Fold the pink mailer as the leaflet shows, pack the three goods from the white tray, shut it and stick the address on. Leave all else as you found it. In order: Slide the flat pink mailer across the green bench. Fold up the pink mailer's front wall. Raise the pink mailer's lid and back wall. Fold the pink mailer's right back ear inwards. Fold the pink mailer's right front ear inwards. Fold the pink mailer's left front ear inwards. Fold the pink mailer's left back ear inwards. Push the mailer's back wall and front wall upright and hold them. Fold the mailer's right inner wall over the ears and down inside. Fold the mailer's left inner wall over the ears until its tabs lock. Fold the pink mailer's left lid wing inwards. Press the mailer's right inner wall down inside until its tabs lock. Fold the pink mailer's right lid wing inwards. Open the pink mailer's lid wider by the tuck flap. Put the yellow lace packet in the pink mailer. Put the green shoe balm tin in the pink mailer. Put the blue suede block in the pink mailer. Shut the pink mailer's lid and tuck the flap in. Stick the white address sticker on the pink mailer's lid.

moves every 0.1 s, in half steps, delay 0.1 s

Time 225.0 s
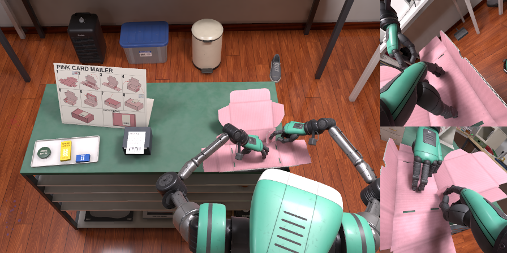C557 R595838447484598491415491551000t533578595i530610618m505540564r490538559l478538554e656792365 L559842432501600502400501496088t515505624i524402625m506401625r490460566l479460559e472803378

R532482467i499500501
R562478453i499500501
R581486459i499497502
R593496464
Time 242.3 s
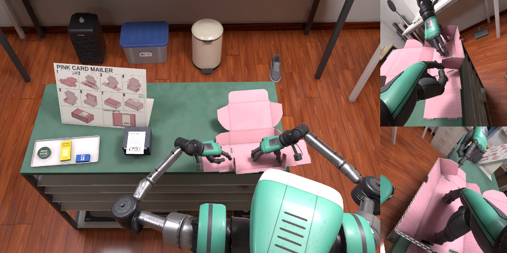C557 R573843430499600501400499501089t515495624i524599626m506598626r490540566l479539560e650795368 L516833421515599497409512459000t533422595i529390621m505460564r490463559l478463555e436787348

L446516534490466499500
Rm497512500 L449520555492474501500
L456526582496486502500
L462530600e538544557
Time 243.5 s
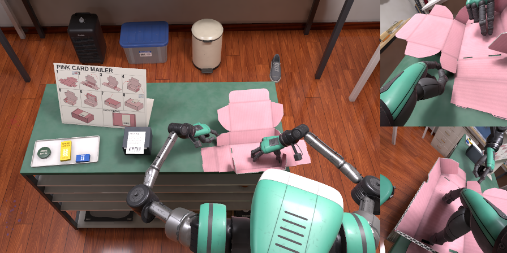C557 R574843430499600501400499501089t515495624i524599626m506599625r490540566l479539560e650795368 L508839448517598494423509437000t533422595i528390622m505460564r490463559l478463555e447795361

L541476473
L548482481i501499499
L553488490
L556496500i501498499
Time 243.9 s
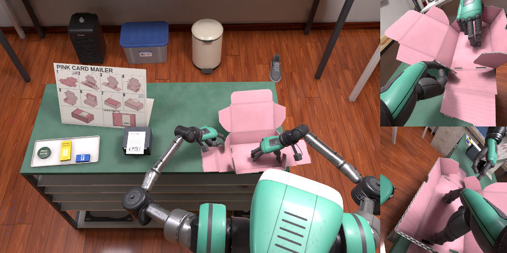C557 R574843430499600501400499501089t515495624i524599626m506599625r490540566l479539560e650795368 L516834441516598494423509437000t533422595i528392622m505460564r490463559l478463555e445793359

L557504511
L552514518e529512529
L541522527i501497499
L529528531
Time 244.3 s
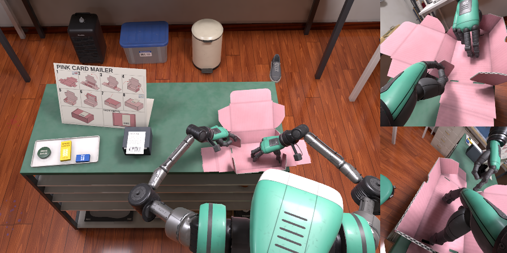C557 R574843430499600501400499501089t515495624i524599626m506599625r490540566l479539560e650795368 L528834441517598493423509437000t533422595i529391622m505460564r490463559l478463555e450796364

L516532534
L502520520
Rm497512500 L479488488
L456466461500498498500
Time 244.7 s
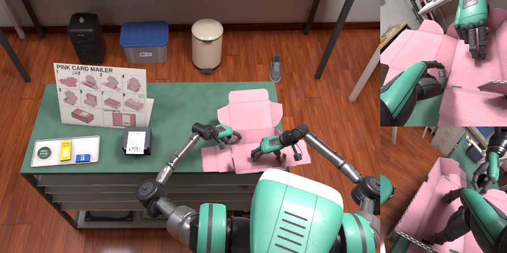C557 R574843430499600501400499501089t515495624i524599626m506599625r490540566l479539560e650795368 L532839446517598493423509437000t533422595i530389621m505460564r490463559l478463555e455798368

Rt501500500 L433472452499494494500
L420492461495488487500i499501500
L417510466492482481500i499501501
L432516476489476477500
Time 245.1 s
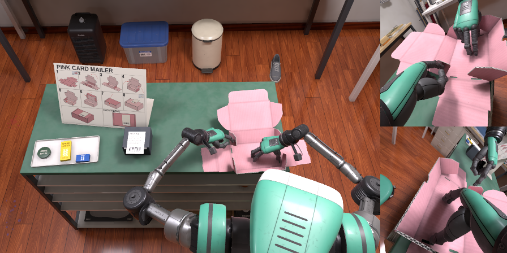C557 R574843430499600501400499501089t515495624i524599626m506599625r490540566l479539560e650795368 L521833438521598494426512434000t533422595i529389621m505460564r490463559l478463555e443793358

L461516491482474478500
Rm497512501 L485512506476474483500i500501500
L498510516471476487500
L504508519471476489500
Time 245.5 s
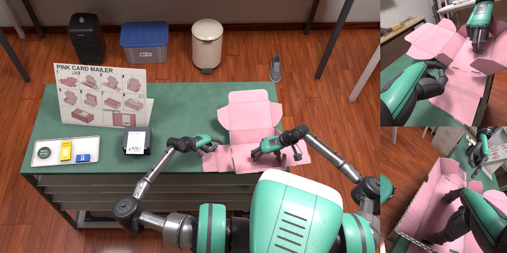C557 R574843430499600501400499501089t515495624i524599626m506599625r490540566l479539560e650795368 L512836434536593489440514421000t533422595i529390622m505460564r490463559l478463555e438789349

L508506521471474489500
L509504523471474491500
L511506523471476491500
L513506526471476491500
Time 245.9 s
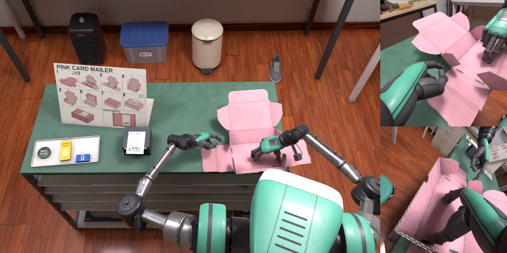C557 R574843430499600501400499501089t515495624i524599626m506599625r490540566l479539560e650795368 L514836437546586477456500410000t533422595i529390621m505460564r490463559l478463555e440792353

L513506526471474489500
Rt499500500m497512501 L511506525471474489500
L512508521471476489500e516502522
L512506517475480491500e512500517
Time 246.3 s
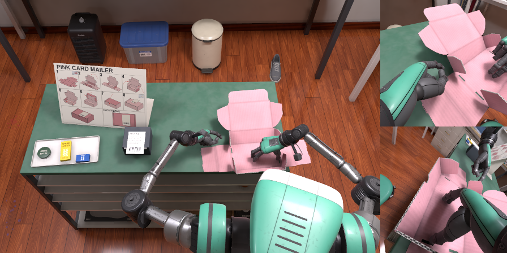C557 R574843430499600501400499501089t515495624i524599626m506599625r490540566l479539560e650795368 L518836441557576470471484406000t533422595i529390621m505460564r490463559l478463555e444795357

L505504513487488494500
Rm497512501 L501504506
Rt501500500
hold
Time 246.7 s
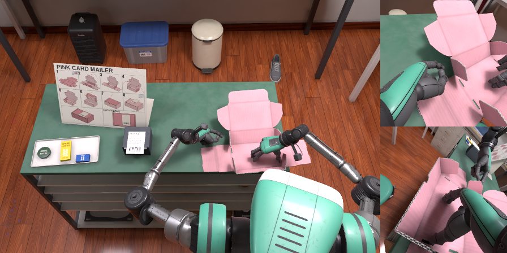C557 R574843430499600501400499501089t515495624i524599626m506599625r490540566l479539560e650795368 L520836443564570467479474406000t533422595i529390621m505460564r490463559l478463555e446795360

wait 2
L498504504
L496506504
hold
L497504506
hold
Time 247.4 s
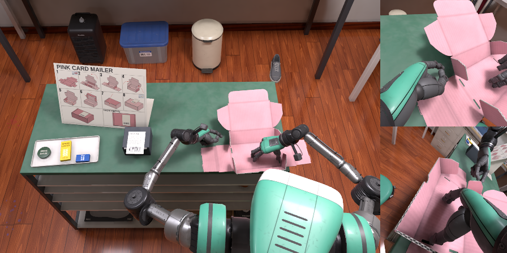C557 R574843430499600501400499501089t515495624i524599626m506599625r490540566l479539560e650795368 L519837443563570467479475406000t533422595i529390621m505460564r490463559l478463555e446795360

hold
L505504509486490496500
L513506514477480491500
L526508519478480483500
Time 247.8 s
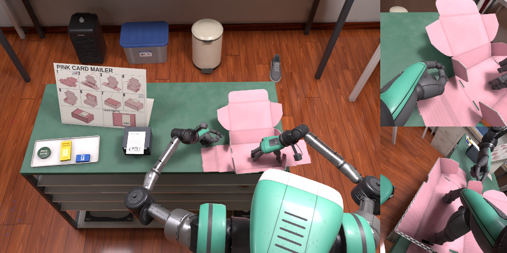C557 R574843430499600501400499501089t515495624i524599626m506599625r490540566l479539560e650795368 L520837443566567466482470406000t533422595i529390621m505460564r490463559l478463555e446795360

L538508518484482478500
L551508512491486473500
L554508504493486471500
L537498490497490475500
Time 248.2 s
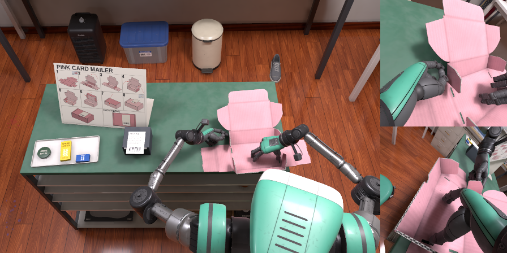C557 R574843430499600501400499501089t515495624i524599626m506599625r490540566l479539560e650795368 L529837446579552468487463408000t533422595i529390621m505460564r490463559l478463555e450799362

L516486480498494484500
L503478472503496492500
L504480468506500497500
L502486468514504504500
